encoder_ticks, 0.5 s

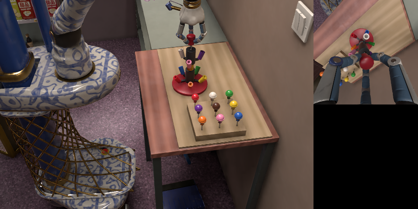R joints 55 38 74 97 -32 70 -3, 517 -2 233, 3 12 -99, 88 46 8, 23, tips 0 -20 145, 19 12 146, -14 9 145. Torso joints 543. Base. Camera 390 -1074 916, -1 73 -69, 100 -2 -4
2668,2484,2887,3150,1680,2845,2017,23,0,-20,145,19,12,146,-14,9,145,543,0,0,2048

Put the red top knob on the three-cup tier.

2689,2515,2889,3158,1694,2818,1995,8,0,-8,140,-1,-1,134,0,3,138,543,0,0,2048
